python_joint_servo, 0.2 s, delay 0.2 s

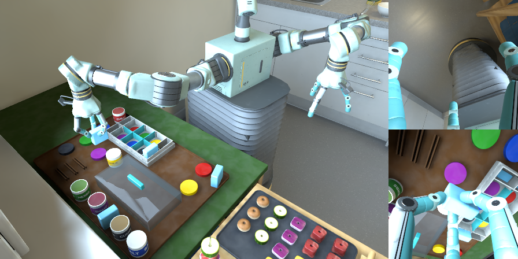R joints 124 54 57 85 32 119 -102, -13 -710 909, 1 -1 -100, -11 99 -1, 25, tips 0 -20 146, 18 10 146, -18 10 146. L joints 115 11 -89 88 -105 119 -51, 452 -12 946, 0 0 -100, 0 -100 0, 142, tips 0 82 147, 71 -41 147, -71 -41 147. Torso joints 160. Base. Camera 821 -921 1547, -60 48 -63, 64 77 -2
right.servo_j([2.163, 0.938, 0.988, 1.484, 0.554, 2.072, -1.776])
right.gripper.move(0.025)
right.move_thumb(0.000, -0.020, 0.146)
right.move_index(0.018, 0.010, 0.146)
right.move_middle(-0.018, 0.010, 0.146)
left.servo_j([2.012, 0.188, -1.552, 1.538, -1.841, 2.072, -0.893])
left.gripper.move(0.142)
left.move_thumb(0.000, 0.082, 0.147)
left.move_index(0.071, -0.041, 0.147)
left.move_middle(-0.071, -0.041, 0.147)
torso.move(0.160)
base.move(0.000, 0.000, 0.000)

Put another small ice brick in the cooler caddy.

right.servo_j([2.293, 0.964, 0.857, 1.782, 0.566, 1.909, -2.087])
right.gripper.move(0.010)
right.move_thumb(0.000, -0.012, 0.142)
right.move_index(0.007, 0.004, 0.140)
right.move_middle(-0.005, 0.005, 0.140)
left.servo_j([2.011, 0.187, -1.552, 1.537, -1.841, 2.071, -0.894])
